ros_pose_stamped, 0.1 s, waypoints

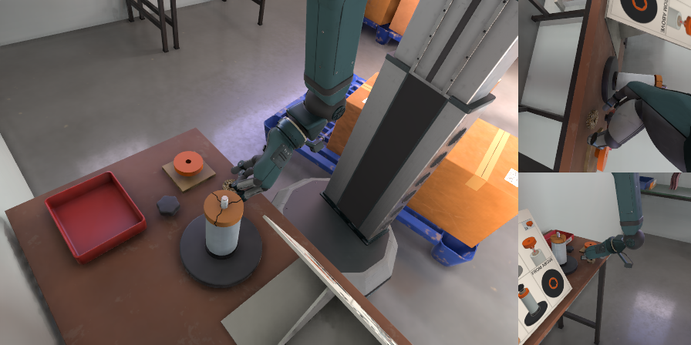R 521 1 823, 54 -50 -68, 69 72 2, 35, tips 14 11 125, 15 80 126, 6 43 68. Camera 749 328 1329, -43 -49 -76, -83 55 12
pose: {position: {x: 0.5208, y: 0.0005, z: 0.8227}, orientation: {x: 0.344, y: 0.850, z: -0.141, w: 0.372}}
gripper: {position: 0.0355}
thumb: {thumb_x: 0.0141, thumb_y: 0.0115, thumb_z: 0.1245}
index: {index_x: 0.0149, index_y: 0.0805, index_z: 0.1257}
middle: {middle_x: 0.0062, middle_y: 0.0434, middle_z: 0.0679}

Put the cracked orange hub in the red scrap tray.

pose: {position: {x: 0.5254, y: 0.0076, z: 0.9002}, orientation: {x: 0.343, y: 0.851, z: -0.140, w: 0.372}}
gripper: {position: 0.0526}
thumb: {thumb_x: 0.0146, thumb_y: 0.0002, thumb_z: 0.1242}
index: {index_x: 0.0150, index_y: 0.0932, index_z: 0.1248}
middle: {middle_x: 0.0062, middle_y: 0.0435, middle_z: 0.0734}
